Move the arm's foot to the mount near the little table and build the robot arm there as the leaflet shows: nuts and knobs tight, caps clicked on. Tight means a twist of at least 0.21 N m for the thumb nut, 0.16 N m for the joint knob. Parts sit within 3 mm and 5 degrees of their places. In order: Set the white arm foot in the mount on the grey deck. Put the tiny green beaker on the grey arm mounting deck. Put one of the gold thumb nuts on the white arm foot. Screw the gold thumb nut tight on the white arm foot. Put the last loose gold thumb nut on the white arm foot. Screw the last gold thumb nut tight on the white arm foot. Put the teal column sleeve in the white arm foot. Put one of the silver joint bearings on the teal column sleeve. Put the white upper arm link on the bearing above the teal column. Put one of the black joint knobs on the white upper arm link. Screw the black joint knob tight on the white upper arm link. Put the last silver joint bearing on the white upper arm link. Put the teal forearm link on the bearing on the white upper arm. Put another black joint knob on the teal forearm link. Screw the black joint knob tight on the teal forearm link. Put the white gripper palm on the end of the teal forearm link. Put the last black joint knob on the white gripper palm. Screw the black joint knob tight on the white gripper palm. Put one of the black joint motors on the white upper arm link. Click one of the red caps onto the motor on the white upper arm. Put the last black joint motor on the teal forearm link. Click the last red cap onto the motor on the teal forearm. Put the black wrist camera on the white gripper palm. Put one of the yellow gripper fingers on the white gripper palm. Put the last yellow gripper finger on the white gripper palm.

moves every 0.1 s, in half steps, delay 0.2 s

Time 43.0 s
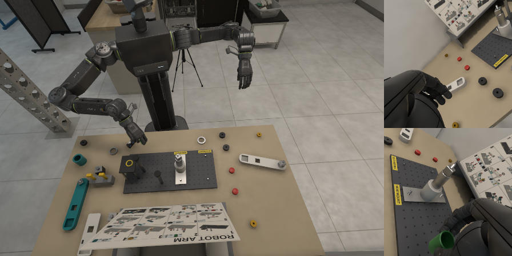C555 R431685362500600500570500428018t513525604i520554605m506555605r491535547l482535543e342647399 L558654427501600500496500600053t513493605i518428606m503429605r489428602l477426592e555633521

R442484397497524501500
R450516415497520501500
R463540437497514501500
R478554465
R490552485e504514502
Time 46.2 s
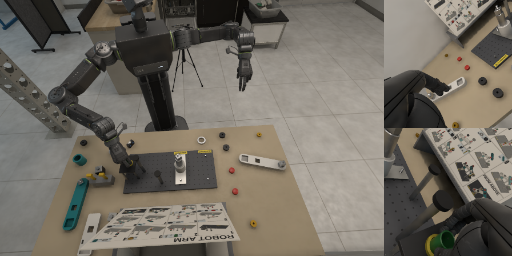C555 R418693338501600497554497416017t513525604i520554605m506555605r491535547l482535543e341648400 L558654427501600500496500600081t513510603i520414605m505411605r492467558l482468552e555633521

Lr500500499l500500499
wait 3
Rt500507499i500497500m500496499r500501500 L512522490501488503500t500489502i500504500m500505500
Rt499500500i500499500m500499500r500500499 L526546477500476504500t500484502i500509500m500511500
Rt500499500i500501500m500501500r500499500 L539570464499466506500t500484501i500509500m500512500
Rt500498500i500502500m500502500r500499500 L548582457499460506500t500489500m500512500
R497500501t500498500i500503500m500503500 L551588455497456505500t500491500i500506499m500512500
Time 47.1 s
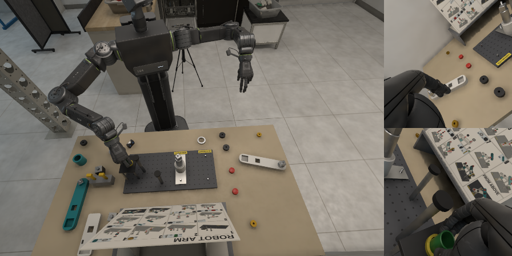C555 R418693338501600497554497416019t512524604i520555605m506555605r491535547l482535543e341648400 L560657426499600500491500600072t513502605i519419607m505416605r492466556l482468550e555632521

R497492501t500498500i500503500m500503500r500501500 L554590454497454505500i500509499m500511500
R496478503t500492500i500508500m500508500r500500502l500500502 L554592454495454504500t500496500i500509500m500505500
R493460505r500500504l500499503 L554592454494454506500i500504500m500503500
R472448515t500493500i500506500l500498505 L554594454494454506500t500496499m500502499
R448440525r500501504l500499503 L554594454495454504500t501486497i500505499m500508498r500500498l501500498
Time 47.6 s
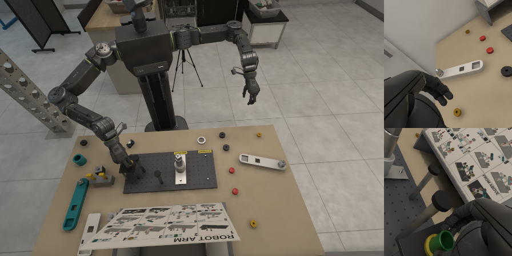C555 R418692338501600497554497416027t512520604i520559605m506560605r491535548l482535543e341647400 L571675416494600499461499592043t513488605i519432605m505433605r492466556l482468550e558629513

R423436538r500499504l500500503 L553592456494452503500t500497500i500503500m500502500r500499500l500500499
R405434547502500501500r500499504 L551592455494452503500t500504501i501500500m500499501e509496407
R393434552 L551592455492454502500r500500501l500500501e505502401
R388436554504502500500l501500501 L552592453492454502500i500498500e498510393
R387436555 L550588457493456501500t500502500
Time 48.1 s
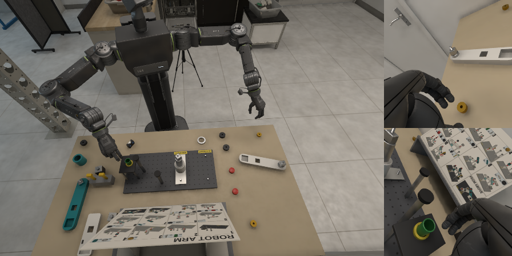C555 R407680343501600496554497416040t512513604i520565605m506565605r492534554l481534548e331641406 L583695406490599493432499574033t513482604i520436605m505436605r492466555l482468549e561628498

R386436557 L547580459495460502500
R385436559504500502500 L539568464495464502500
R385440559l500499501 L531554471495472502500
R387442555 L519534481496480500500
R392444554504500500500
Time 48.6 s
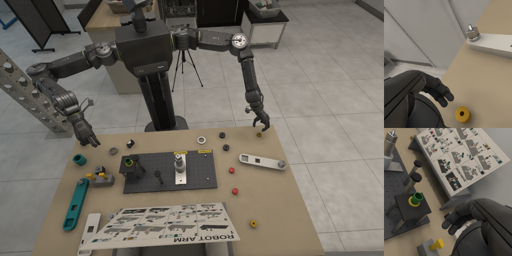C555 R383667354501600498554498416040t512513604i520565605m506565605r492534555l482533549e315629426 L594714397491599487414499550040t513487605i520434605m505435605r492466555l482468550e560632478

R404450549
R419458541e487482568
R447472528e493492544
R472486515
hold
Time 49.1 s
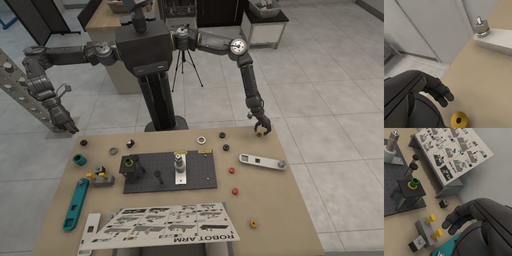C555 R362656364500600500554500416040t512513604i520565605m506565605r492534555l482533550e308620446 L596718394492598484410499543040t513487605i520434605m505435605r492466555l482468550e558635472

hold
hold
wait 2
L501498503
hold
L503500504
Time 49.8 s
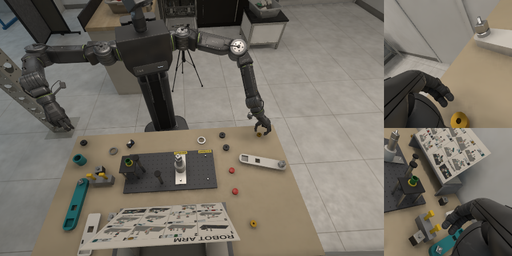C555 R358654366500600500554500416040t512513604i520565605m506565605r492534555l482533550e308620449 L596718394492598484410500543040t513487605i520434605m505435605r492466555l482468550e558635472

hold
hold
L499498502
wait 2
L500514500501500498500
L502530501
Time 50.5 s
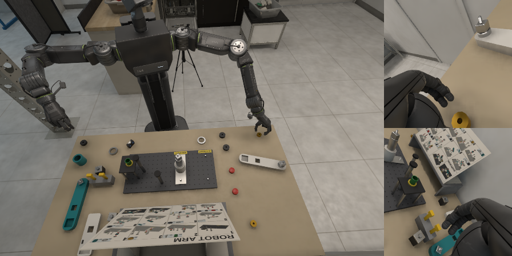C555 R358654366500600500554500416040t512513604i520565605m506565605r492534555l482533550e308620449 L597718395492598484410499543040t513487605i520434605m505435605r492466555l482468550e558635472

L502540501
L499538502
L499524502
hold
L499502502
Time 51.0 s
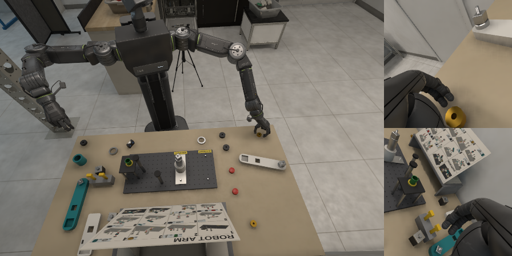C555 R358654366500600500554500416040t512513604i520565605m506565605r492534555l482533550e308620449 L597725395492599485409500543040t513487605i520434605m505435605r492466555l482468550e557638469

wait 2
Lt500494500i500506500m500506500
Lt500488500i500511500m500511500
Lt500495500i500502500m500502500
Lt501490498i500504499m500504498r500500498l500499498
Lt501484495i499507498m500508497l501500498
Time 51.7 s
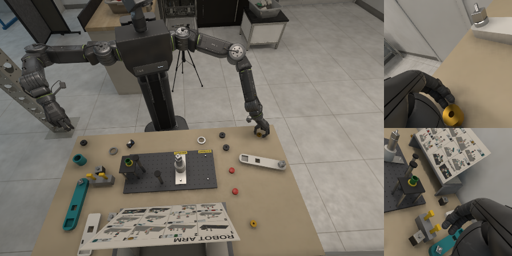C555 R358654366500600500554500416040t512513604i520565605m506565605r492534555l482533550e308620449 L597726395493599485410500543030t513482605i520440605m505440606r492466555l482468550e557639469

Lt501482494i499510498m500510497r500500497l501500498
Lt501484495l501500498
Lr500500498
Lr500500498l500500498
Lr500500498l500500498
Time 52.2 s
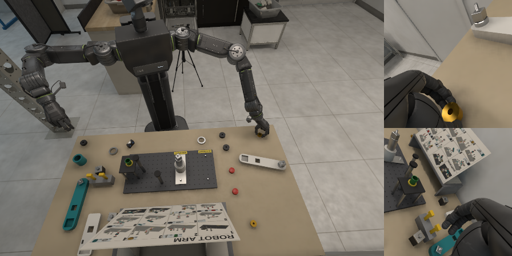C555 R358654366500600500554500416040t512513604i520565605m506565605r492534555l482533550e308620449 L597726395493599485410500543021t513476604i520443605m505443605r492466553l483467548e557639469

hold
Lr500500498l500499498
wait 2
L491482500r500499498l500499499
L480468496
L453462486498498499500e506476510
L427466479500496500500e503476504
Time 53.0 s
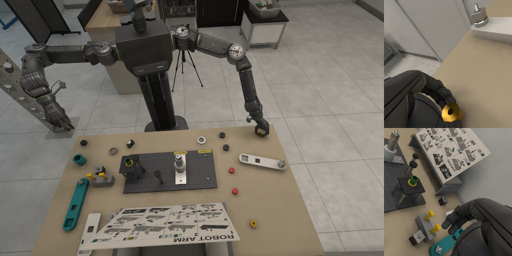C555 R358654366500600500554500416040t512513604i520565605m506565605r492534555l482533550e308620449 L597725394493599485409500543021t513476604i520443605m505443605r492466549l482466544e557639469

L400470472500496500500e499482488
L382474467500496500500r500499499e495486479
L370476463500496500500
L367478461
L367480461499496502500
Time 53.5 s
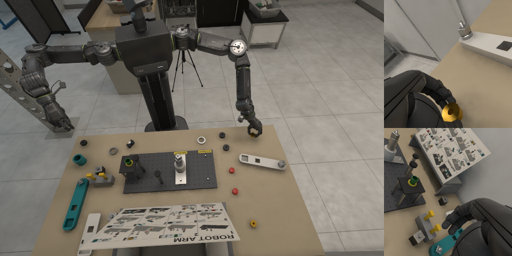C555 R358654366500600500554500416040t512513604i520565605m506565605r492534555l482533550e308620449 L581718389494599484409501540021t513476604i520443605m505443605r492465547l482465543e558634469

L366482463499496502500e476498442
L366484463502496501500e469498431
L366484463502496501500e462502426
L366486463502496501500e455504422
L366488463499496502500e452506425
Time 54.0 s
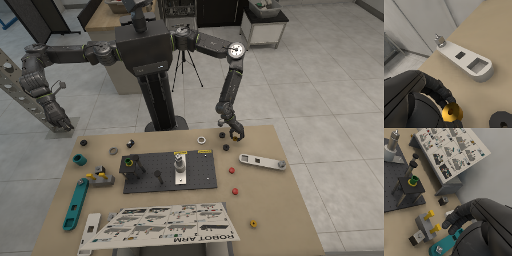C555 R358654366500600500554500416040t512513604i520565605m506565605r492534555l482533550e308620449 L551714380494599484407501537021t513476604i520443605m505443605r492465547l482465543e552634456

L366488463499496502500e443502420
L366488463500496500500e431494413
L366488463500496500500e419482409
L368490464500496500500e403468405
L369490462500496500500e390466408
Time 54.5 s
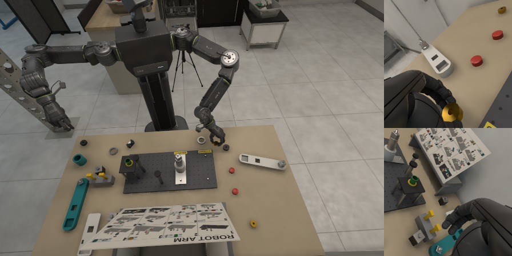C555 R358654366500600500554500416040t512513604i520565605m506565605r492534555l482533550e308620449 L525712372494598484406500534021t513476604i520443605m505443605r492465547l482465543e543634443

Re501496498 L369492462500496500500e382470419
R501498503 L372494464500496500500e386484433
L377496467500496500500e394504448
Re499500497 L391500471e404518458
L408506476499496502500e417526469
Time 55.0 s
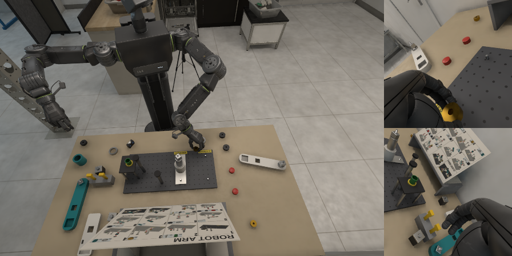C555 R358654366500600500554500416040t512513604i520565605m506565605r492534555l482533550e308620449 L497711363495599484405500531021t513476604i520443605m505443605r492465547l482465543e521628424

L434518483e436530480
L460524490e455530487
L481520497
L495512502
hold
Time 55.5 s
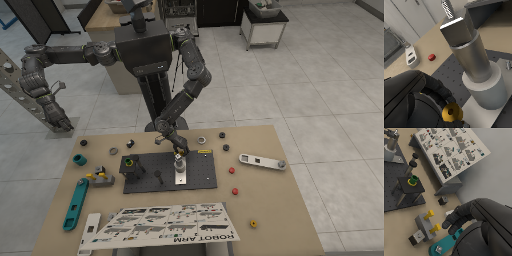C555 R358654366500600500554500416040t512513604i520565605m506565605r492534555l482533550e308620449 L479713357495599484404500529021t513476604i520443605m505443605r492465547l482465543e505633418

hold
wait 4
L504498502
hold
hold
hold
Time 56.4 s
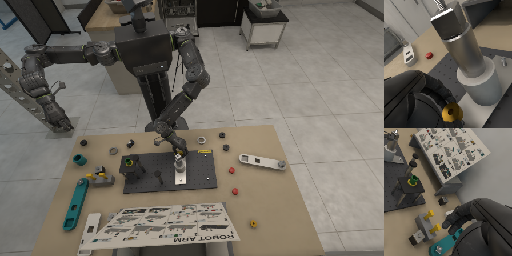C555 R358654366500600500554500416040t512513604i520565605m506565605r492534555l482533550e308620449 L478715357495598483404500529021t513476604i520443605m505443605r492465547l482465543e504634418

hold
L499500506500500496500
L496502507501500494500
L496506507501500494500
L498510504
L501512503t502485496i499509498r499499500
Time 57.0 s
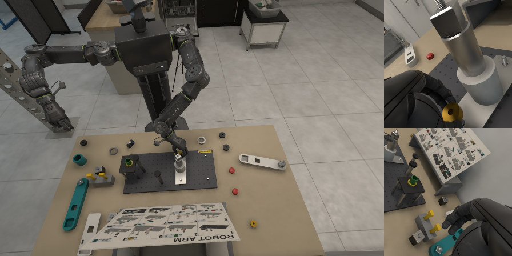C555 R358654366500600500554500416040t512513604i520565605m506565605r492534555l482533550e308620449 L478715357497599484404502529021t513476604i520443605m505443605r492465547l482465543e504634418

L501512503
L501512503
L501512503
L501512503
L501510503
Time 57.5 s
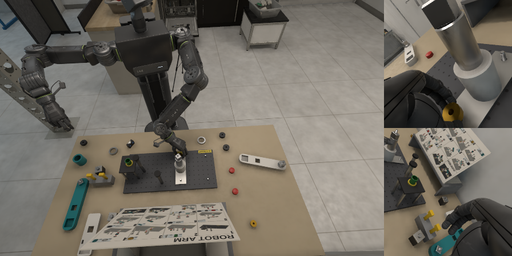C555 R358654366500600500554500416040t512513604i520565605m506565605r492534555l482533550e308620449 L478718357498599484404503529021t513476604i520443605m505443605r491464547l482465543e502637417

L501506503
hold
hold
L501502503498500504500t501489497i499507498m500506498
L503504504499500506500t500496499i500502499m500502499
L507504513t500501500i500499500m500499500
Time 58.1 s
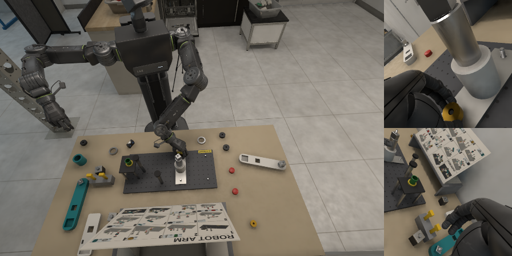C555 R358654366500600500554500416040t512513604i520565605m506565605r492534555l482533550e308620449 L478720357498599484404503529020t513476604i520443605m505443605r491464547l482465543e502638417

L508504523t500501500i500499500m500499500
L496502529t500502500i499498500m500498500
L481500526t500502500i499499500m500497500e494492499
L479498505t500503500i499499500m500497500
L484498483t500503500
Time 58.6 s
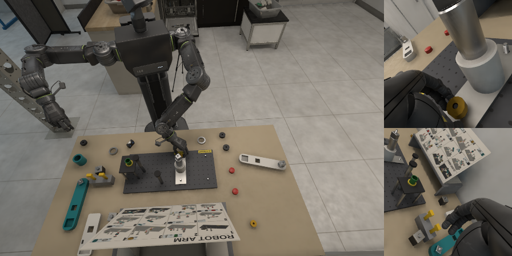C555 R358654366500600500554500416040t512513604i520565605m506565605r492534555l482533550e308620449 L478720360495598483404501529026t514478604i521437606m505441605r491464547l482465543e504638418

L481498467i499506499
L482498461499502502500i500508499
L511498463i500508499m501503500
L544500469i500506499m501508499
L550498495i500501500m500509499
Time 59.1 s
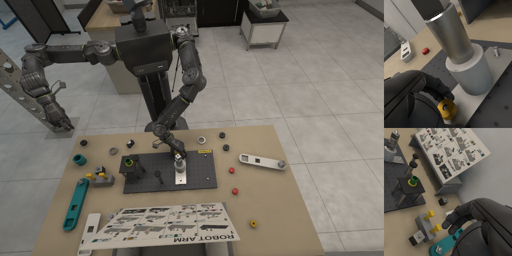C555 R358654366500600500554500416040t512513604i520565605m506565605r492534555l482533550e308620449 L475720356495599484404500529034t514481604i520437605m505432606r491464547l482465543e500639417

L536498521t499501500i500499500m500502499r500500501l500501502
L525498538t499501500m500499500r500500503l500501503
L519498544
L491498543t493495499i500499500l501501502
L457498534t493491499r500500501l501500501
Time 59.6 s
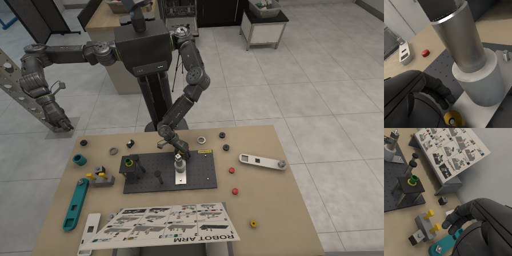C555 R358655366500600500553500416040t512513604i520565605m506565605r492534555l482533550e308620449 L481720357495598483405500530037t518489605i520439605m506440605r491464549l482466545e505638418

L452498509t497493499
L469500481t500499500r500500502l500500501
L478498465
L479498462i500506500l500500501
L510498464t501501500i500507500m500502500r500501501l500500501
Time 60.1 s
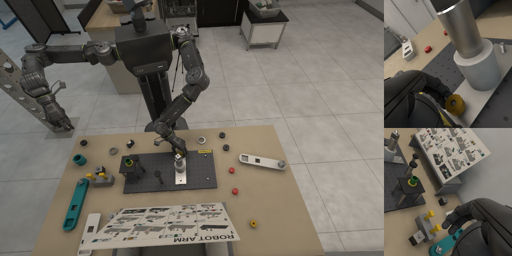C555 R358654366500600500554500416040t512513604i520565605m506565605r492534555l482533550e308620449 L477720359495598483404500529033t512482604i520433605m506438605r491464551l482467547e504639418

L543500471m500506499
L550498495i500501500m500507499
L534498521i500498500m500502500r500501501l501500501
L525498538i500498500e532484503
L519498544m500499500r500500501
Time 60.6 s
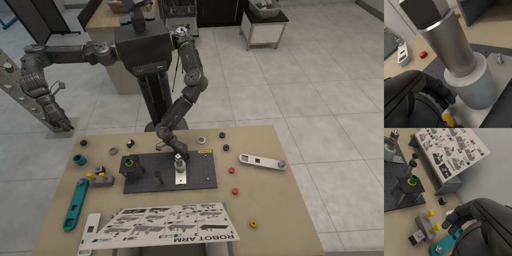C555 R358655366500600500553500416040t512513604i520565605m506565605r492534555l482533550e308620449 L480720354495598483405500530032t514485604i520440605m505439605r491465553l482467548e502640418

L491498543t494494500r500500501
L459498535t493491500
L452500509
L468500483t500499500r500501501l500500501
L477500467
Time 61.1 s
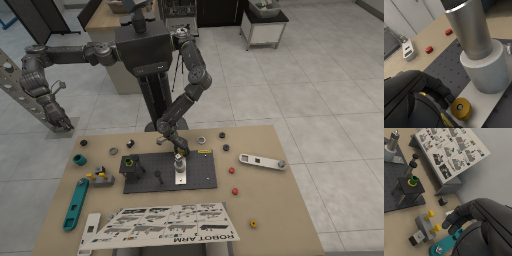C555 R358654366500600500554500416040t512513604i520565605m506565605r492534555l482533550e308621449 L478720361495598483405500530032t511483605i520438605m505439605r491466554l482467549e507638419

L479500462t502501500i500506500
L510498464t501501500i500507500
L543498471m501507500e510498503
L550498495i500501500m501507499
L534498521i500499500m500502500
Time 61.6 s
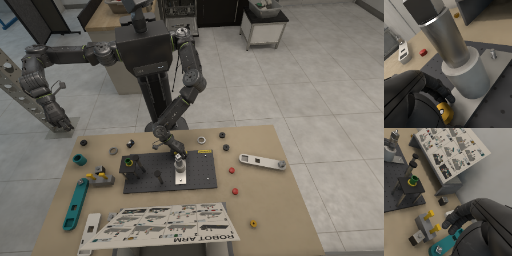C555 R358654366500600500554500416040t512513604i520565605m506565605r492534555l482533550e308621449 L476720354495599484404500530033t512483605i520439606m505436606r491466555l482467550e500641418

L525498538
L519498544i500499500m500499500
L491498543t494494499m500499500
L459498535t494491499
L452500509t497493499
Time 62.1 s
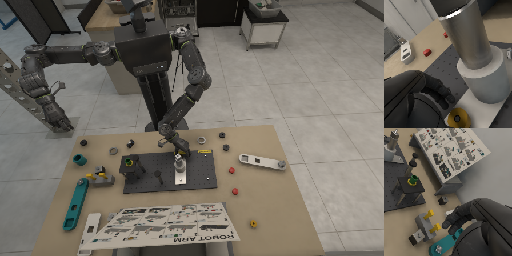C555 R358655366500600500554500416040t512513604i520565605m506565605r492534555l482533550e308620449 L482720359495598483405500530038t515490605i520439606m506439605r491467555l482467550e507638419

L466500482t500499500
L475498466t501501500
L479498462i500506499
L510500464t501501500i500507499e481504497
L545500472i499505499m500507499e507498499
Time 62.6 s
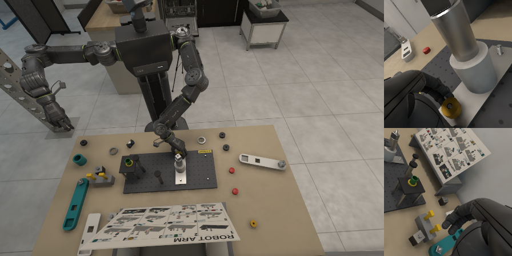C555 R358654366500600500554500416040t512513604i520565605m506565605r492534555l482533550e308620449 L476720358495598483404500529036t512482604i520434606m505434606r491467555l482467550e503640418

L550498495i500501500m500507499
L536496521i500499500m500502499
L525498538
L526498541t496497500m500499500
L524498531t494494499i500499500
